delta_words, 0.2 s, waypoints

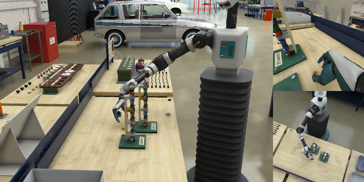R -104 777 1689, 29 86 -42, -83 0 -56, 27, tips 15 18 124, 15 76 125, 6 43 74, -10 41 66, -22 39 59. Base. Camera 1587, 0 32 95, 100 1 0

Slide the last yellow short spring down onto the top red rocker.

R right 7 down 19 away 8 ccw 2 tipleft 1 open 1t500500500i500501500m500500500r500500500l500500500 B500500500
